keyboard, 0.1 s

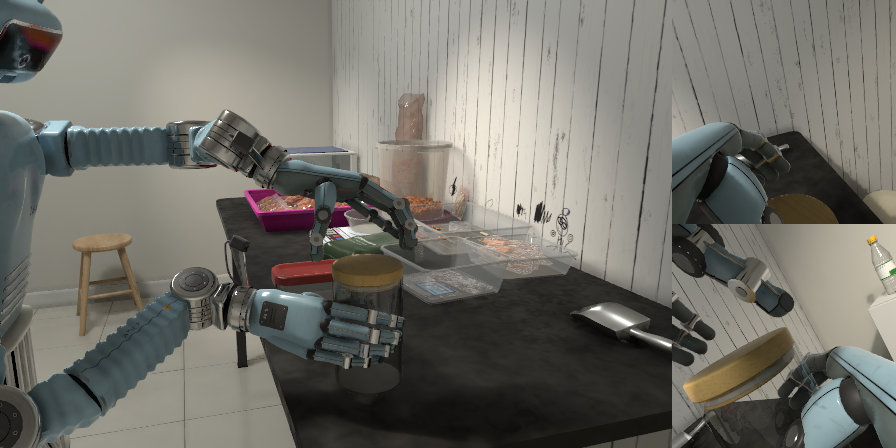R 37 311 724, 72 34 60, 67 -9 -74, 101, tips 16 32 127, 25 150 126, 6 149 126, -11 147 121, -28 141 106. L 36 197 717, 17 87 -46, -98 8 -21, 108, tips 16 -23 126, 25 -155 127, 7 -155 127, -11 -156 122, -28 -156 103. Camera 406, 0 23 97, 100 1 0

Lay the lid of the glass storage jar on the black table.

R> x15 L> f7
